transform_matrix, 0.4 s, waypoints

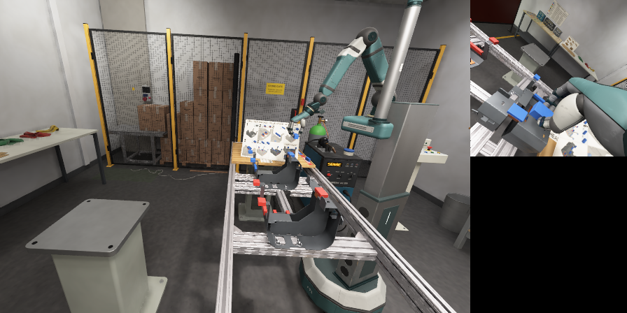R 218 442 269, -3 1 -100, 41 91 0, 18, tips 14 30 125, 21 62 125, 4 63 126. Base. Camera -706 1201 517, 87 -36 -34, -36 -93 5
matrix: -0.911 0.411 -0.034 0.218 0.411 0.912 0.011 0.442 0.036 -0.004 -0.999 0.269; gripper: 0.018; thumb: 0.014 0.030 0.125; index: 0.021 0.062 0.125; middle: 0.004 0.063 0.126
base: 0.000 0.000 0.000

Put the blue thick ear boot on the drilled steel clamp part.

matrix: -0.911 0.411 -0.033 0.217 0.411 0.912 0.011 0.442 0.035 -0.003 -0.999 0.270; gripper: 0.003; thumb: 0.017 0.051 0.118; index: 0.020 0.049 0.121; middle: 0.005 0.055 0.123
base: 0.072 0.001 0.024
